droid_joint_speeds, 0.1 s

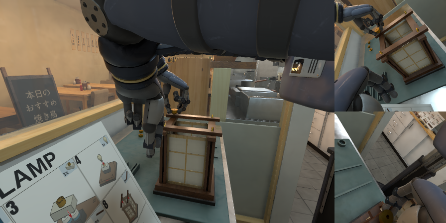R joints 94 12 -102 70 122 -109 -138, 483 -69 240, 0 0 -100, -95 -30 0, 17, tips 14 28 125, 24 61 126, 6 60 125, -10 40 61, -21 40 56. L joints 72 55 -69 90 111 -76 -60, 521 230 243, 0 0 -100, 0 100 0, 20, tips 15 -29 124, 24 -65 125, 6 -64 125, -10 -40 66, -21 -39 60. Torso joints 765. Base. Camera 482 520 380, 4 -97 -24, -100 -5 2

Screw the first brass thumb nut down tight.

[-0.12, 0.48, 0.20, 0.22, 0.36, 0.66, 1.45, 0.98, 0.017, 0.016, -0.014, 0.000, 0.000, 0.000, 0.000, 0.000, 0.000, 0.000, 0.000, 0.000, 0.000, 0.000, 0.000, 0.00, 0.00, 0.00, 0.01, -0.01, 0.01, 0.01, 0.79, 0.000, 0.000, 0.000, 0.000, 0.000, 0.000, 0.000, 0.000, 0.000, 0.000, 0.000, 0.000, 0.000, 0.000, 0.000, 0.002, 0.000, 0.000, 0.00]
